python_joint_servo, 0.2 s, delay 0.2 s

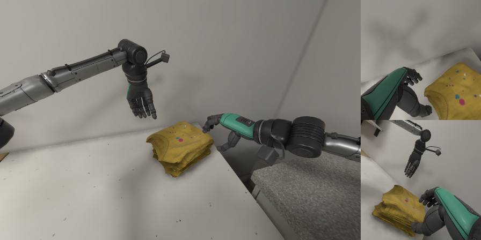R joints 96 78 -88 131 58 -25 36, 507 -122 988, 37 35 -86, 69 51 51, 54, tips 15 12 125, 21 81 125, 4 82 125, -13 83 122, -28 85 110. L joints 108 24 -83 68 79 -93 76, 626 94 1012, -26 -28 -93, -80 -47 36, 70, tips 15 -4 125, 21 -89 125, 4 -90 125, -13 -90 121, -28 -92 108. Torso joints 202. Base. Head -2 22. Camera 172 -3 1271, 85 -3 -53, -3 -100 1
right.servo_j([1.675, 1.356, -1.540, 2.281, 1.008, -0.433, 0.635])
right.gripper.move(0.054)
right.move_thumb(0.015, 0.012, 0.125)
right.move_index(0.021, 0.081, 0.125)
right.move_middle(0.004, 0.082, 0.125)
right.move_ring(-0.013, 0.083, 0.122)
right.move_little(-0.028, 0.085, 0.110)
left.servo_j([1.886, 0.427, -1.447, 1.192, 1.379, -1.624, 1.331])
left.gripper.move(0.070)
left.move_thumb(0.015, -0.004, 0.125)
left.move_index(0.021, -0.089, 0.125)
left.move_middle(0.004, -0.090, 0.125)
left.move_ring(-0.013, -0.090, 0.121)
left.move_little(-0.028, -0.092, 0.108)
torso.move(0.202)
base.move(0.000, 0.000, 0.000)
head.move(-0.034, 0.385)

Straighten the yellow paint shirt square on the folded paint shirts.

right.servo_j([1.417, 1.268, -1.435, 2.328, 0.391, -0.420, 1.112])
right.gripper.move(0.055)
right.move_middle(0.004, 0.081, 0.125)
right.move_ring(-0.013, 0.082, 0.122)
right.move_little(-0.027, 0.084, 0.109)
left.move_thumb(0.015, -0.005, 0.125)
left.move_little(-0.028, -0.091, 0.109)
